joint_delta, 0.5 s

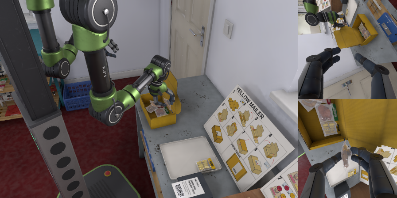R joints -14 -6 107 8 -112 41, 444 -161 176, 40 -20 -89, 82 -36 45, 16, tips 0 -17 144, 12 15 146, -12 16 146. L joints 37 -13 126 28 -111 -98, 388 235 325, 36 -83 -42, -2 44 -90, 34, tips 0 26 145, 12 -25 147, -12 -25 147. Torso joints 796. Base. Camera -201 -859 977, 47 62 -63, 79 -62 -3

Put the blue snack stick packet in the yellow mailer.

R380608281505646567485t500514495i500488495m500487495 L501499501500500499501t500500500i500501500m500501499 B500500500
